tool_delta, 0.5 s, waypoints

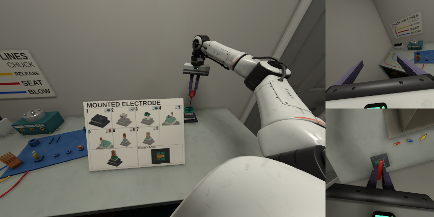R 175 288 588, 0 100 0, -95 0 33, 15. L -584 33 -172, -78 27 56, 62 34 71, 128. Base. Head -42 34. Camera 1374, 0 56 83, 100 0 0

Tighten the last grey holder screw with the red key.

R501500505501500457485 L500500500 B500500500 E500500
